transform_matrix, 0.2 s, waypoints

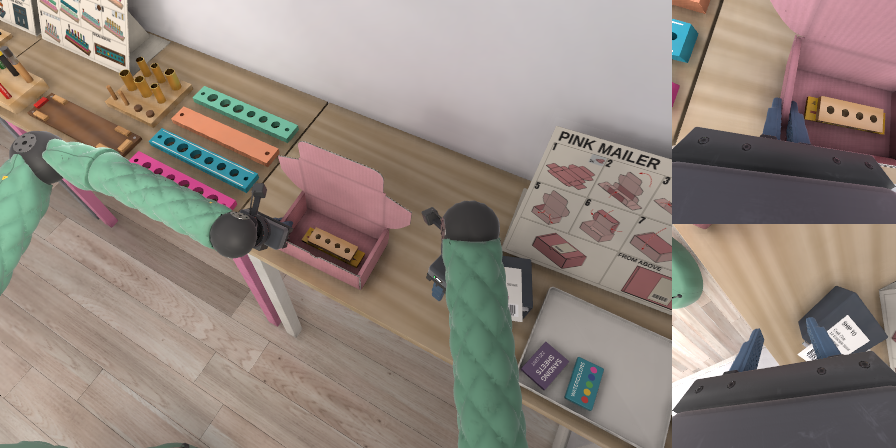R 884 -321 125, 0 1 -100, 100 -9 0, 61. L 806 65 52, 63 13 -76, 18 -98 -1, 9. Base. Camera 502 -427 959, 36 37 -86, 64 -76 -7
right matrix: 0.089 0.996 0.005 0.884 0.996 -0.089 0.007 -0.321 0.008 0.004 -1.000 0.125; gripper: 0.061
left matrix: 0.754 0.181 0.632 0.806 0.130 -0.983 0.126 0.065 0.644 -0.013 -0.765 0.052; gripper: 0.009
base: 0.000 0.000 0.000

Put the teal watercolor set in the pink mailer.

right matrix: 0.350 0.937 0.005 0.893 0.937 -0.350 0.001 -0.381 0.003 0.005 -1.000 0.125
left matrix: 0.753 0.182 0.632 0.806 0.130 -0.983 0.127 0.064 0.644 -0.014 -0.765 0.051; gripper: 0.006
